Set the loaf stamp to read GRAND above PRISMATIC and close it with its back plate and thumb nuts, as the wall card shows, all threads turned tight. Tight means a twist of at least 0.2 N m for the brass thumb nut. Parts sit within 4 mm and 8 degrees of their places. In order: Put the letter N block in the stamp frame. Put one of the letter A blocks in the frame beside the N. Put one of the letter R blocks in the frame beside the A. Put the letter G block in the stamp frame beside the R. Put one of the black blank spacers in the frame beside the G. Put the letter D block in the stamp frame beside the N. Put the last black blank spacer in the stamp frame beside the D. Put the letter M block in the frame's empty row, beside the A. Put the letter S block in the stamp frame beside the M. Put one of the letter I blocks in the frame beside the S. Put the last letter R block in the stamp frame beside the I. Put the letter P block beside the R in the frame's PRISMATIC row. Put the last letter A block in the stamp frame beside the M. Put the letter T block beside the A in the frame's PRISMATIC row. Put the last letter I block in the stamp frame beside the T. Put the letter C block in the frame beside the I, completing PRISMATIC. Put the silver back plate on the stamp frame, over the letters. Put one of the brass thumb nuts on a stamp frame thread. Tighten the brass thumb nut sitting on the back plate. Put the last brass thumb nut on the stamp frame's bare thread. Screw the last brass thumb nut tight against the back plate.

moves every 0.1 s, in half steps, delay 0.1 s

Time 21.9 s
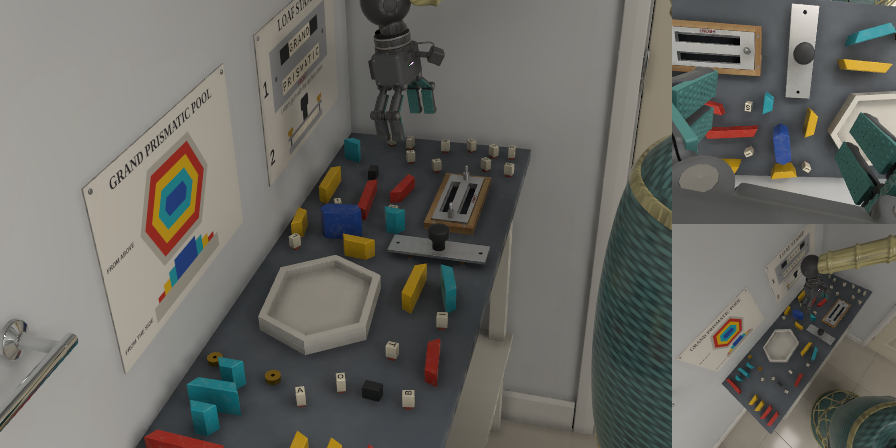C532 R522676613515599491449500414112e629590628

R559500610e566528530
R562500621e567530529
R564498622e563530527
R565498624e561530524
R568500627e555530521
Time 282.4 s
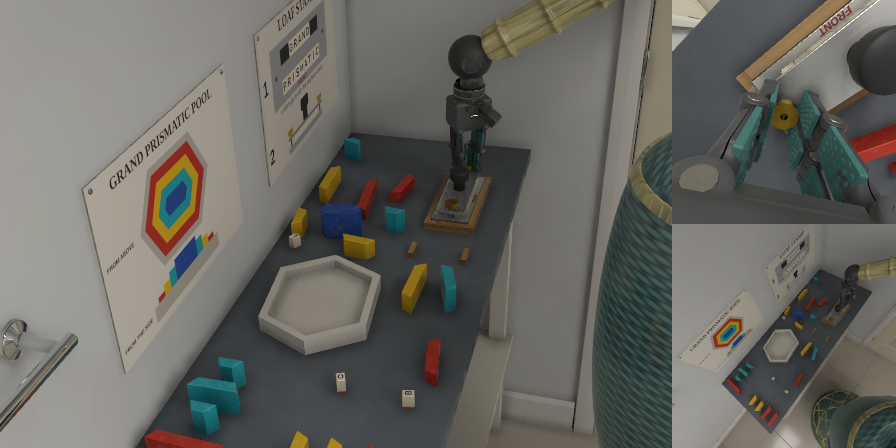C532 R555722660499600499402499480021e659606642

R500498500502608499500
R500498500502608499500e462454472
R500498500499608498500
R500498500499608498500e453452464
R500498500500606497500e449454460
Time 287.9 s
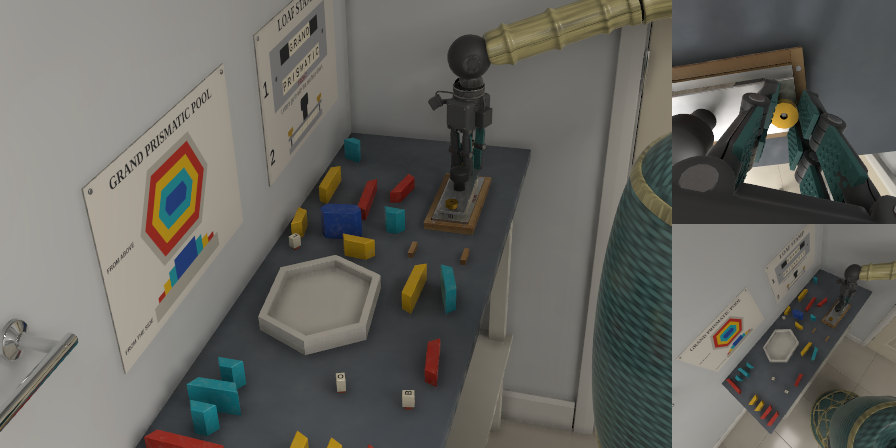C532 R555722660500600499575501566020e671631652

R500500500500602500500
R500500500502602499500e493482495
R500500500502604499500
R500500500502604499500e493482495
R500500500502602499500
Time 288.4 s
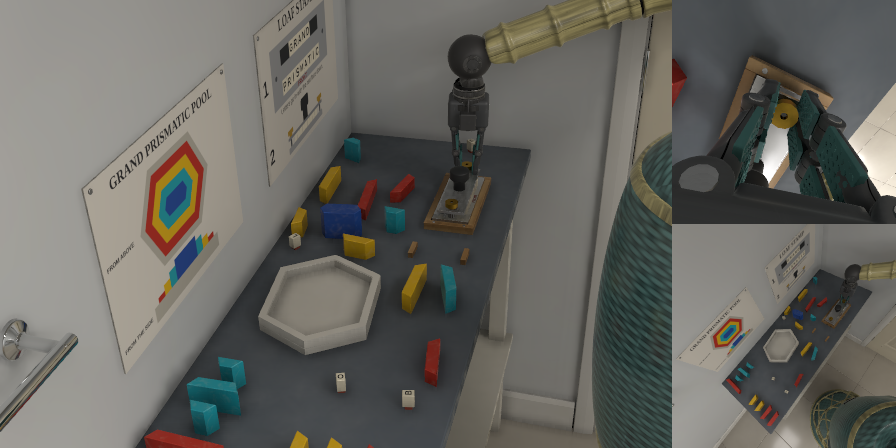C532 R555722660500600499597500475020e669627650

R500500500500602500500e492480494
R500500500500604500500
R500500500502604499500e488478492
R500500500502602499500
R500498500500602500500e486476491
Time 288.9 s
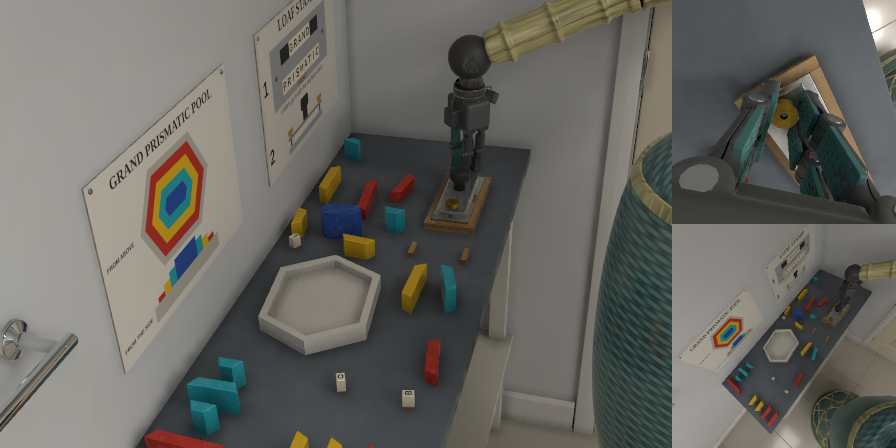C532 R555722660500600499534499406020e667621649

R500498500500604500500
R500498500500604500500e485472489
R500498500500604500500
R500498500500604500500e481470487
R498498501502604499500
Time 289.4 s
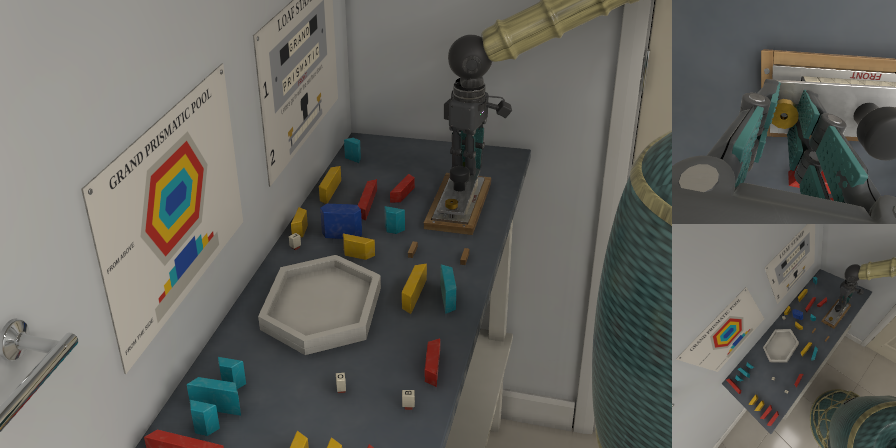C532 R555722660499600499440499420020e664613645

R498498501500606500500e477466483
R498498501500608500500e479466481
R500498500500608500500
R500498500500608500500e469458477
R500498500500608497500
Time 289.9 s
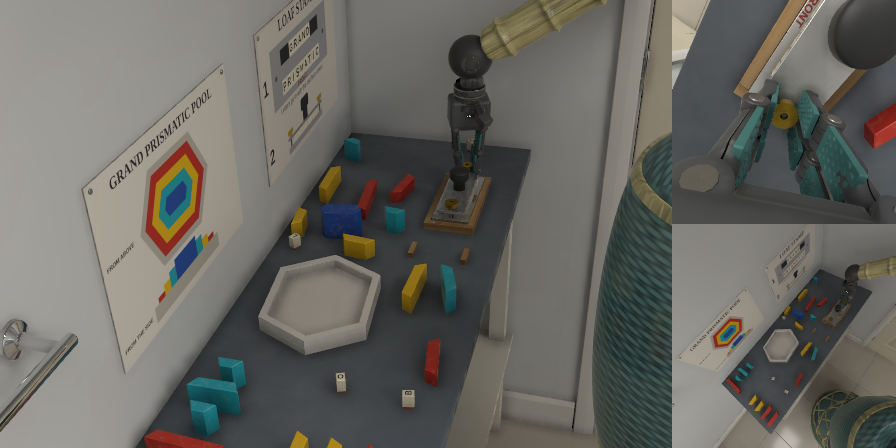C532 R555722660499600499400499508020e658604640

R500498500500608497500e461456470
R498498501502608499500
R500498500502608499500e453452464
R500498500502606499500
R500498500502590499500e454460466
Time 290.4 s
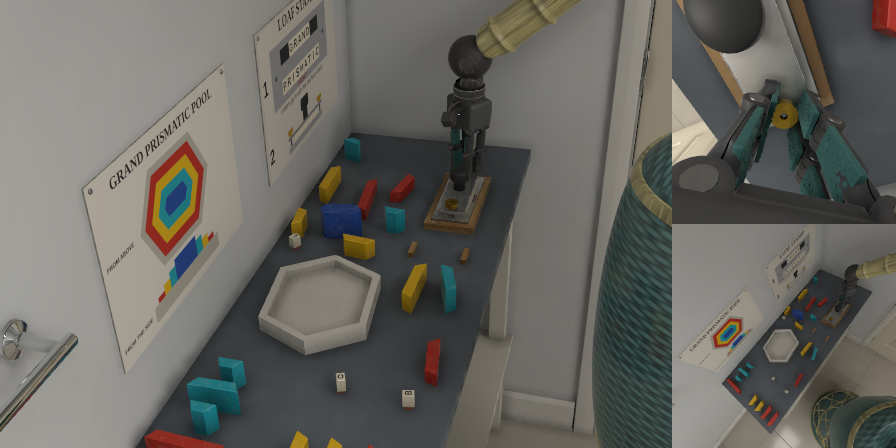C532 R555722660499600499456501590020e648592632

R500498500502568499500e456466467
R500498500502538499500e462472472
R500498500502514499500
hold
hold
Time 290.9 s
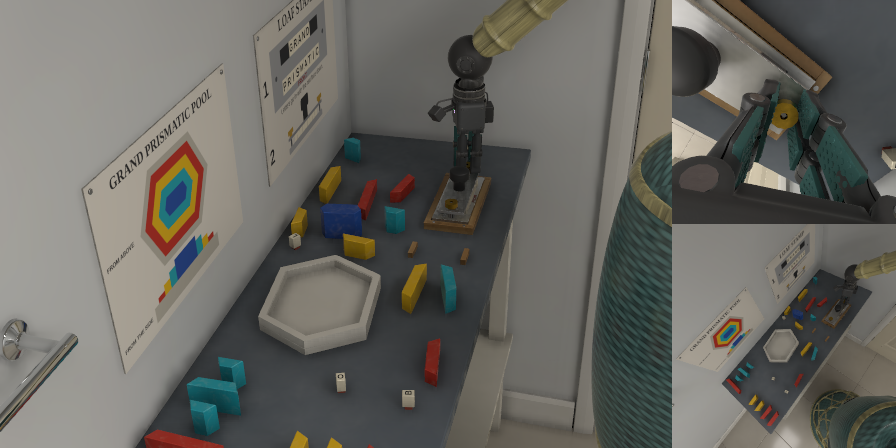C532 R555722660500600499497501600020e639584626

R500498500500498500512
hold
hold
R499500498502500499500
R499500498502492499500
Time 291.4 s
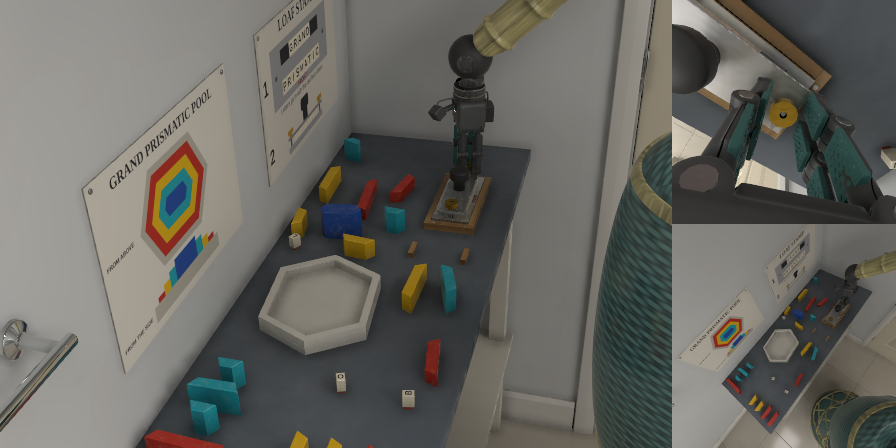C532 R555722660500600499496501600032e639584626

R499500498500470500500
R500500500500444500500
R501500502500416500500e544538536
R500498500500396500500e556550544
R500500500500390500500
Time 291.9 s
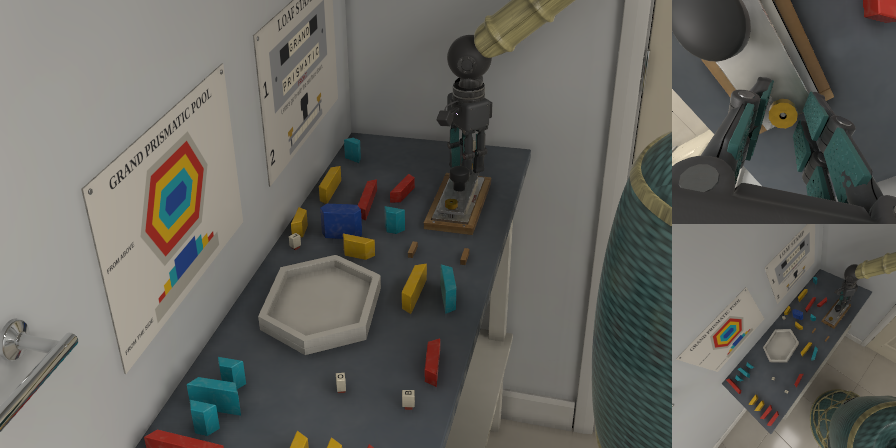C532 R555722660500600500448500585032e644588630

R499500498499390498500e544550536
R499500498499390498500
R500500500500390500500e540548531
R502500499500392500500
R500500497500392500500e529542525
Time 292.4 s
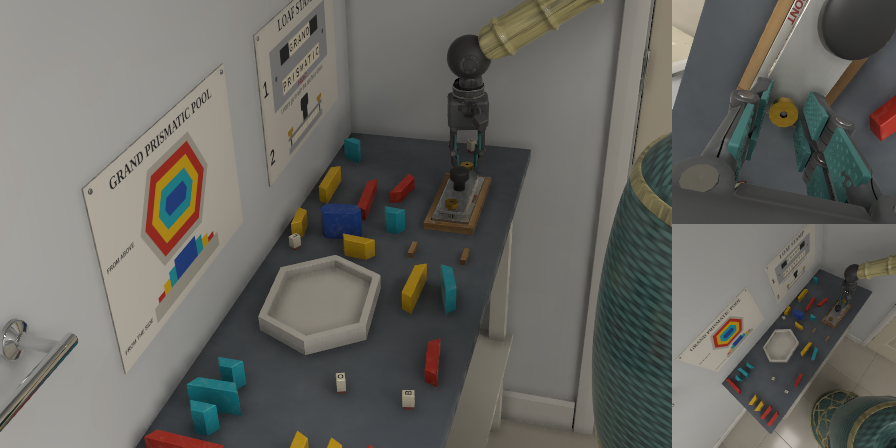C532 R555722661500600500400500498032e656602639

R499500498500392500500
R500500500500394500500e524540519
R499500498500396500500
R499500498500396500500e519536516
R499498498499396498500
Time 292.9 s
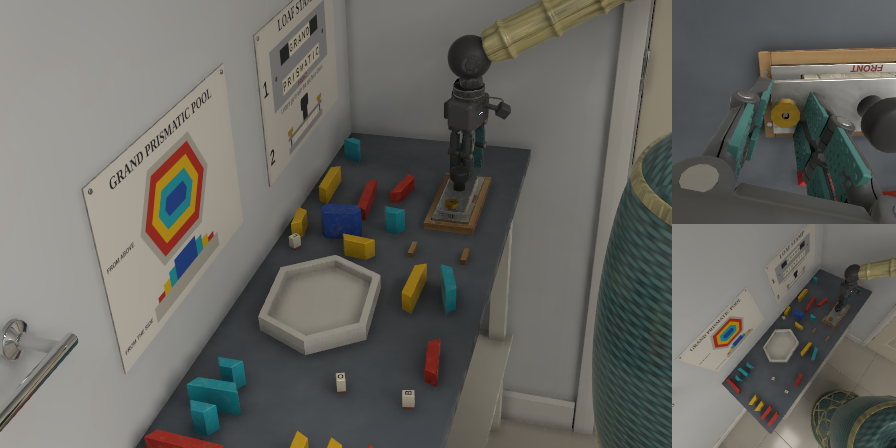C532 R555722661500600500449500414032e663612645

R500500500499396498500e515530514
R499500498500396500500
R502500499500394500500e515530511
R500500497500394500500
R499500498498396501500
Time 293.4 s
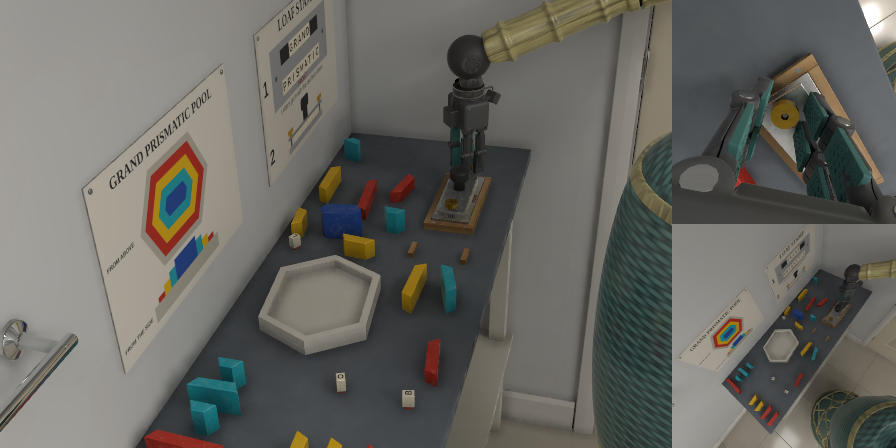C532 R555722660500600499545499411032e666620648

R499498498498412501500e511520506
R499500498500434500480
R500500500500462500500
hold
R500498500
